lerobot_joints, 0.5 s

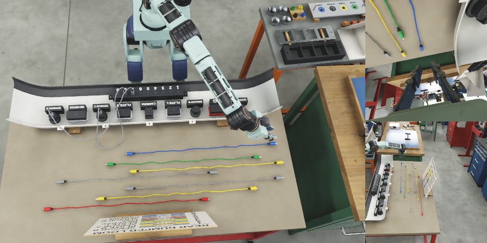R joints -16 65 20 45 23 62 97, 635 447 126, -7 64 -76, -99 -11 1, 31. Torso joints 386. Base. Camera 1132 -18 1397, -41 8 -91, 8 100 5
{"j1.pos": -15.6, "j2.pos": 64.8, "j3.pos": 20.3, "j4.pos": 44.9, "j5.pos": 23.2, "j6.pos": 61.5, "j7.pos": 97.2, "grip.pos": 22, "t1.pos": 385.7, "forward.pos": 0.0, "left.pos": 0.0, "turn_left.pos": 0.0}

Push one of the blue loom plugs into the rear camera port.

{"j1.pos": -13.8, "j2.pos": 71.1, "j3.pos": 23.7, "j4.pos": 52.6, "j5.pos": 28.4, "j6.pos": 45.1, "j7.pos": 90.6, "grip.pos": 22, "t1.pos": 385.7, "forward.pos": 0.1, "left.pos": 0.0, "turn_left.pos": 0.0}
